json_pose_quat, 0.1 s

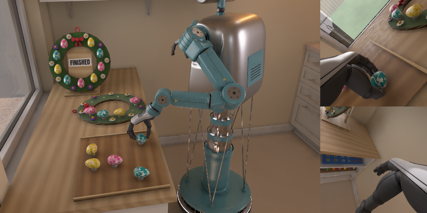R 442 -203 202, 0 0 -100, 100 0 0, 96, tips 15 -12 123, 21 106 124, 4 106 125. L 133 512 45, 0 0 -100, -75 -67 0, 42, tips 15 -15 125, 24 -74 126, 7 -71 126. Base. Camera -621 1267 719, 58 -69 -44, -77 -64 -1
{"right": {"position": [0.442, -0.203, 0.202], "rotation": [0.000, 0.707, 0.707, 0.000], "gripper": 0.096, "thumb": [0.015, -0.012, 0.123], "index": [0.021, 0.106, 0.124], "middle": [0.004, 0.106, 0.125]}, "left": {"position": [0.133, 0.512, 0.045], "rotation": [0.000, -0.913, 0.408, -0.001], "gripper": 0.042, "thumb": [0.015, -0.015, 0.125], "index": [0.024, -0.074, 0.126], "middle": [0.007, -0.071, 0.126]}, "base": [0.000, 0.000, 0.000]}

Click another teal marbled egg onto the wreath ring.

{"left": {"position": [0.133, 0.512, 0.046], "gripper": 0.024, "thumb": [0.015, -0.020, 0.125], "index": [0.024, -0.068, 0.126], "middle": [0.007, -0.065, 0.126]}}
